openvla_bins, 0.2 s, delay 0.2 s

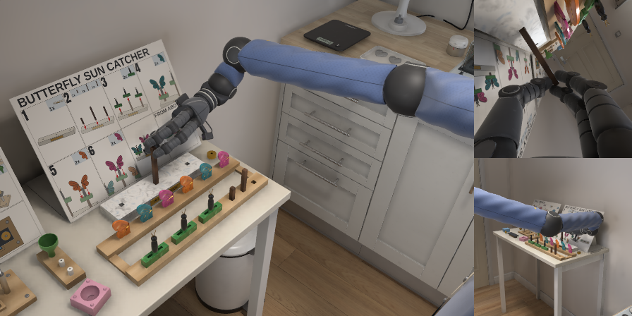R -193 -27 1149, -59 61 -53, 61 -9 -79, 0, tips 0 -12 176, 15 12 178, -15 4 176. Base. Camera 844, 6 -77 -63

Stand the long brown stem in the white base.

128 131 130 129 127 130 0 128 128 128 128 128 128 128 128 128 128 128 128
